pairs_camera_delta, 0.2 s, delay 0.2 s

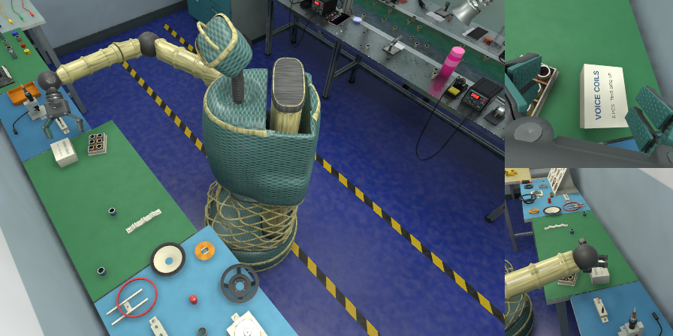R -796 -140 1434, 22 96 15, -94 25 -22, 112. Camera 1987, 1 -59 -81

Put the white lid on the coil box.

position x=-33 y=+20 z=-6 rotation rx=+3.2 ry=-7.6 rz=-9.2 grip=+1
